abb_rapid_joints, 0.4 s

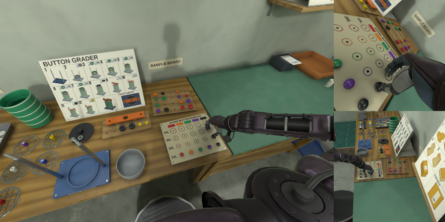R joints 65 93 -105 121 36 -25 47, 351 -339 31, -1 0 -100, 97 23 -1, 27, tips 12 20 104, 20 60 106, 6 59 105, -8 34 56, -18 33 50. Torso joints 667. Base. Head -20 51. Camera 119 -28 582, 59 -22 -78, -34 -94 0
MoveAbsJ [64.6,92.9,-105.0,121.3,35.6,-24.7,47.3], vmax, fine, tool0;
g_MoveTo 27.4;
Set_thumb [11.7,19.6,103.9];
Set_index [20.3,59.7,105.7];
Set_middle [5.5,59.4,105.3];
Set_ring [-8.4,33.6,55.6];
Set_little [-18.1,33.2,49.7];
Set_torso [666.6];
Set_base [0.0,0.0,0.0];
Set_head [-20.1,51.0];

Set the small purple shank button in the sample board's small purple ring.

MoveAbsJ [64.9,94.4,-103.7,123.2,36.5,-25.6,46.4], vmax, fine, tool0;
g_MoveTo 27.1;
Set_thumb [13.0,19.3,104.5];
Set_index [20.3,59.5,105.7];
Set_middle [5.5,59.2,105.3];
Set_ring [-8.5,34.0,54.8];
Set_little [-17.9,33.2,49.8];
Set_base [0.1,0.0,0.0];
Set_head [-19.9,51.0];
